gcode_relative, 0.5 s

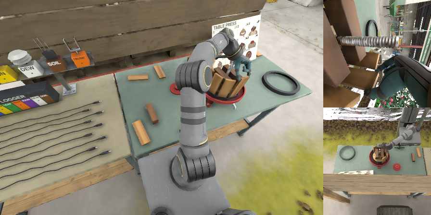R 322 -405 206, -65 -1 -76, 1 -100 0, 28, tips 13 12 105, 14 68 105, 5 38 53. Base. Camera 7 134 638, 54 -20 -82, -34 -94 0

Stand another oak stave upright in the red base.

G91 G1 X-0.8 Y1.9 Z-9.3 A-0.2 B-7.2 C0.0 S13.1
